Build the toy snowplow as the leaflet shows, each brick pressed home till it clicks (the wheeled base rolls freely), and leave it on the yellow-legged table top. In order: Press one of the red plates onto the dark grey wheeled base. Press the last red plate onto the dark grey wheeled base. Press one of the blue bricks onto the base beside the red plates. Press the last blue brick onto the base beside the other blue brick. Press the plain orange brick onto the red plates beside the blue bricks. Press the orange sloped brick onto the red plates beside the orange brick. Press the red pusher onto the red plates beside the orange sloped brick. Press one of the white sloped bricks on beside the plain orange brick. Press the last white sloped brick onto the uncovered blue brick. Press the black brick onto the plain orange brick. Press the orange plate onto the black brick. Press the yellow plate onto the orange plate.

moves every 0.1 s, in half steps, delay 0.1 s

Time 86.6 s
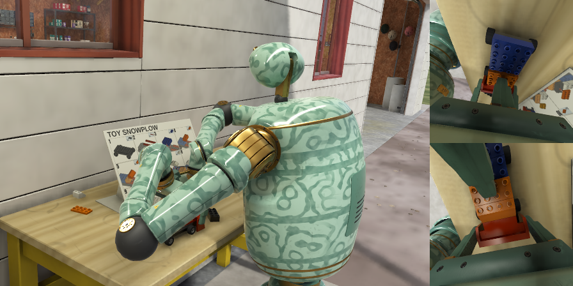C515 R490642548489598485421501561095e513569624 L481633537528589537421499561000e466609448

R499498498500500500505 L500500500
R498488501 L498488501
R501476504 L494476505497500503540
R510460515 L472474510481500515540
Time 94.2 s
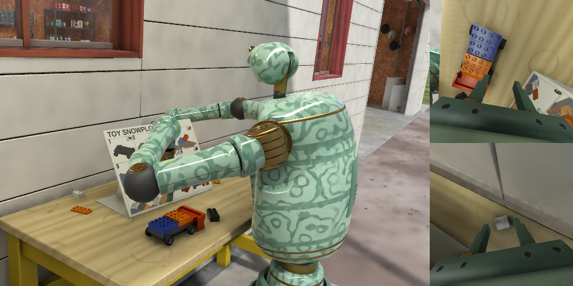C515 R444640676466594496490500600052e533571678 L468626548500600500412500547052e464587477

R499506498
R496516498500498500500
R494528499502494499500
R497534500503494500500
R499528498501496502500
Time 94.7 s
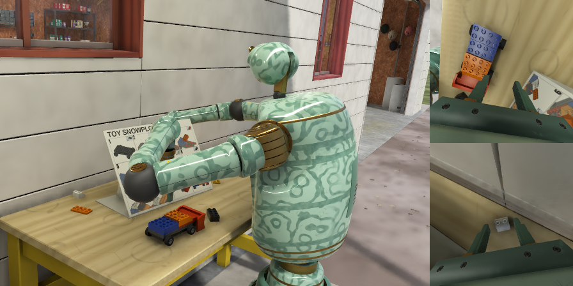C515 R443643676466594496488500599052e532573677 L468626548500600500412500547052e464587477

R500518500
hold
R502502499
hold
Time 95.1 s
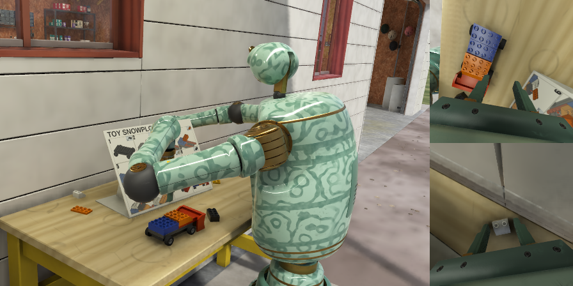C515 R443648676466594496487500599052e531576677 L468626548500600500412500547052e464587477

R502498499500500500467
hold
R500498500
hold
